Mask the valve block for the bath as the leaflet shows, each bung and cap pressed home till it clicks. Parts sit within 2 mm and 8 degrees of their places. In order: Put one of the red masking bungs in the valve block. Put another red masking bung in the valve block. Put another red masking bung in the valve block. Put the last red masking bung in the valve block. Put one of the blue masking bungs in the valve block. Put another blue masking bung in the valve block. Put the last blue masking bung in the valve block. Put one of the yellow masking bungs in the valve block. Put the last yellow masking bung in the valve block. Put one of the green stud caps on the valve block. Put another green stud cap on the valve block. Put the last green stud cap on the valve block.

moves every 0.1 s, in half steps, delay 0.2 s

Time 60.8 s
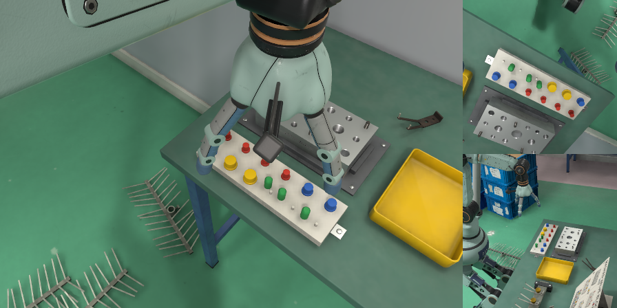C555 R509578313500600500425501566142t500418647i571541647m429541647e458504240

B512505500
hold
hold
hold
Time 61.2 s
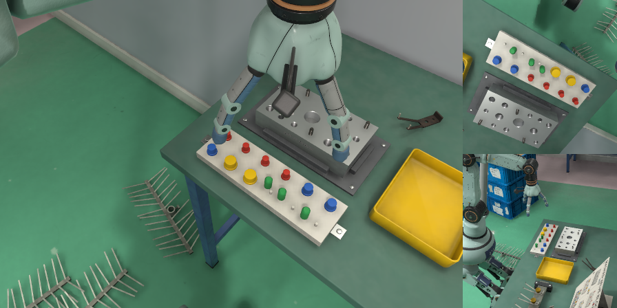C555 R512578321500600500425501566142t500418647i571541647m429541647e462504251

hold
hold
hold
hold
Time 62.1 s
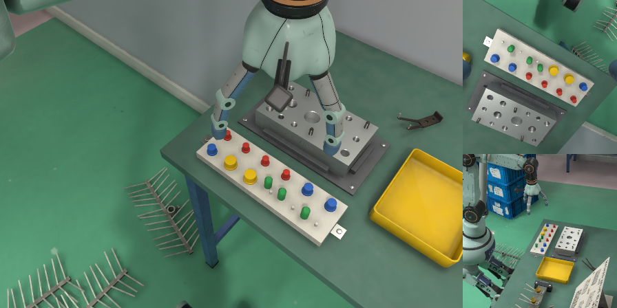C555 R510578324501600500425501566130t500427647i563537647m437537647e463504252

R468524567500508500500t500505500i491495500m509495500
R469532569501508502500t500506500i490494500m510494500
R471538565501508502500t500507500i490494500m510494500
R472544559500508500500t500508500i490494500m510494500
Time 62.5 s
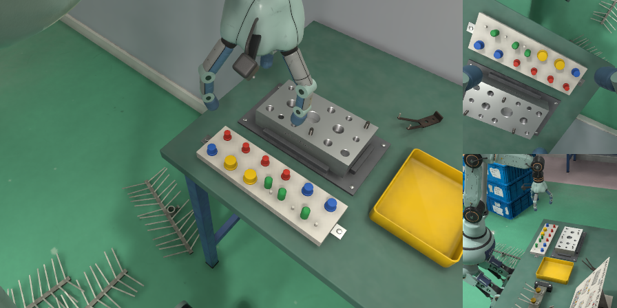C555 R505581337500600500428501570109t500435647i553531647m447531647e468505259

R474550555502506499500t500508500i490494500m510494500
R477556550503506500500t500508500i490494500m510494500
R481562545501508502500t500508500i490494500m510494500
R483568538501508502500t500508500i489494500m511494500
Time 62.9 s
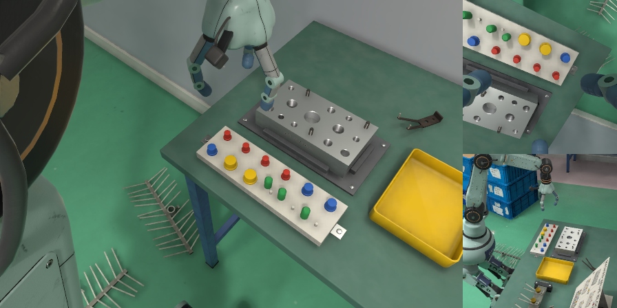C555 R498590350501600499433501574086t500444647i542524647m458524647e471508270

R485572534502508499500t500511500i489494500m511494500
R488574527502506499500t500512500i489494500m511494500
R490574520501506502500t500512500i489494500m511494500
R492574513501508502500t500512500i490494500m510494500
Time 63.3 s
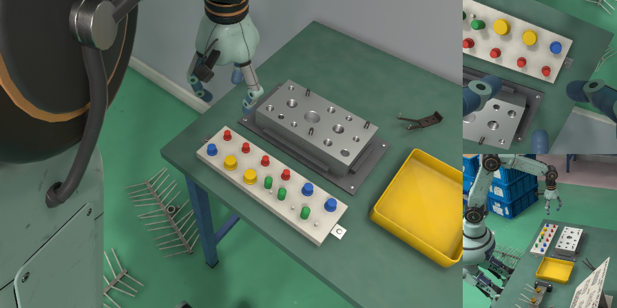C555 R495605359500600500437501578060t500455647i530517647m470517647e473513280

R496570508502508499500t500513500i495497500m505497500
R498560504502508499500t500513500i496498500m504498500
R500546503500506500500t500503499i494497498m506497498
R500524500500504500500t500513494i481489490m519489490
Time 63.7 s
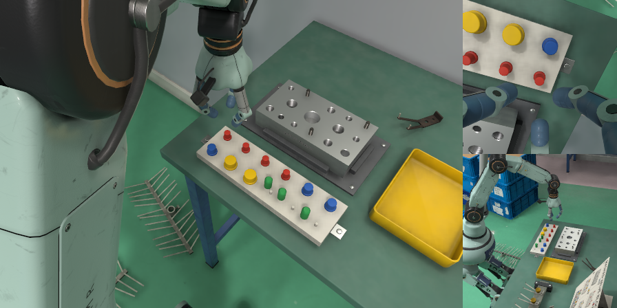C555 R493621362500600500441500581032t500470647i518511647m482511647e475517288

R500506500t500505498i494496497m506497497
Rt500515495i487492492m513492492
R500500500t500497504i510506505m490506505
R500504500t500496503
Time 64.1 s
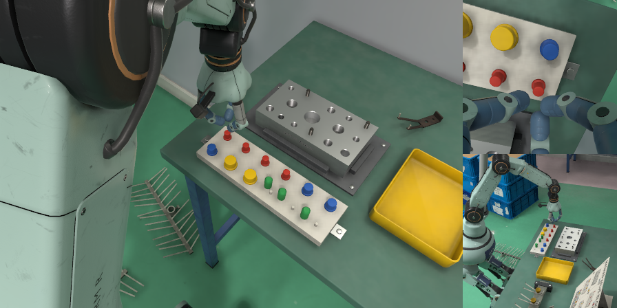C555 R493628362500600500444500583006t500483643i507504642m493504642e476519291

R500522500
R502540499t500498501
R503542500
R500532500t500505500i496498500m504497500
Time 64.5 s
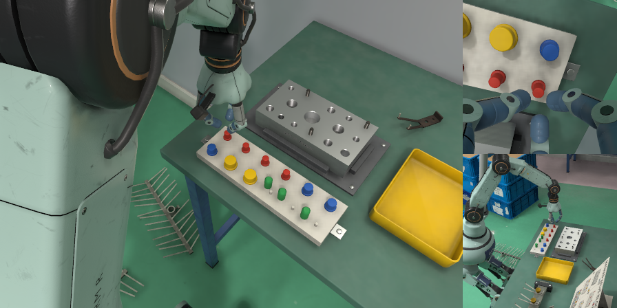C555 R493631362500600500444500583021t500481646i516509646m484509646e476520293

R499520498
R500510500t500505500i495497500m505497500
Rt500505500i495497500m505497500
Rt500505500i495497500m505498500
